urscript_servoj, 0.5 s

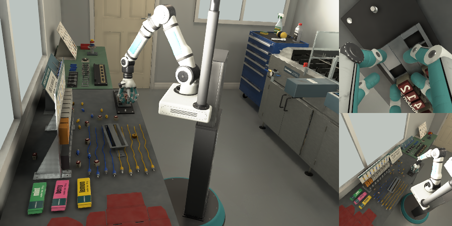R joints 16 24 125 12 39 37, 447 -74 42, -8 15 -98, 46 -87 -17, 50, tips 0 -34 146, 30 -10 146, 19 27 147, -19 26 146, -32 -10 146. Torso joints 693. Base. Camera -221 1751 883, 19 -89 -42, -97 -24 8
servoj([0.2718, 0.4209, 2.1785, 0.2022, 0.6729, 0.6442])
rq_move(174)
set_thumb([0.000, -0.034, 0.146])
set_index([0.030, -0.010, 0.146])
set_middle([0.019, 0.027, 0.147])
set_ring([-0.019, 0.026, 0.146])
set_little([-0.032, -0.010, 0.146])
set_torso([0.693])
set_base([0.000, 0.000, 0.0000])

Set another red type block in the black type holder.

servoj([0.2671, 0.4175, 2.1830, 0.2032, 0.6710, 0.6476])
rq_move(159)
set_thumb([0.000, -0.039, 0.146])
set_index([0.037, -0.012, 0.146])
set_middle([0.023, 0.032, 0.147])
set_ring([-0.023, 0.031, 0.146])
set_little([-0.037, -0.012, 0.146])
set_base([0.000, 0.000, -0.0001])
